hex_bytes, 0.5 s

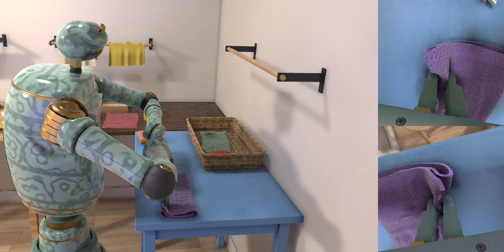R -58 690 1122, 16 99 3, -98 17 -14, 8. L -81 691 1313, 17 99 2, 98 -17 14, 11. Base. Camera 715, 1 33 94, 100 -4 0

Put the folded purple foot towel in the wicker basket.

7FC72561D7EB80F7FDF3880F8DC61F8297F6805F2C800800800
